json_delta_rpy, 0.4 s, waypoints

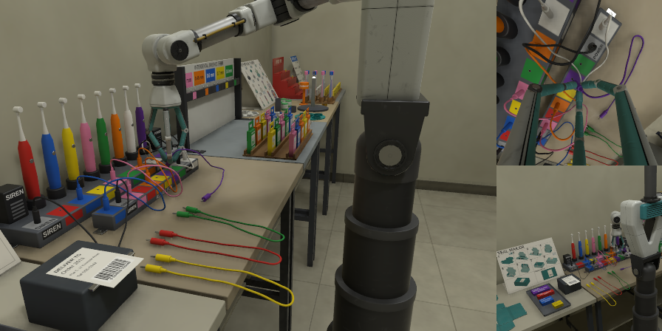R 553 -275 79, 0 0 -100, -100 2 0, 10, tips 0 -12 198, 10 6 199, -9 5 198. Base. Camera 45 644 391, 28 -91 -31, -96 -29 -1

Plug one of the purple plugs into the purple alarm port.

{"arm": {"position": {"x": 7.3, "y": 1.8, "z": -9.9}, "rotation": {"roll": 0.0, "pitch": -0.1, "yaw": 0.0}, "grip": 0.00, "thumb": {"thumb_x": 0.0, "thumb_y": 6.2, "thumb_z": -2.1}, "index": {"index_x": -9.2, "index_y": -5.2, "index_z": -3.2}, "middle": {"middle_x": 8.3, "middle_y": -5.1, "middle_z": -3.2}}, "base": {"forward": 0.0, "left": 0.1, "turn_left": 0.0}}
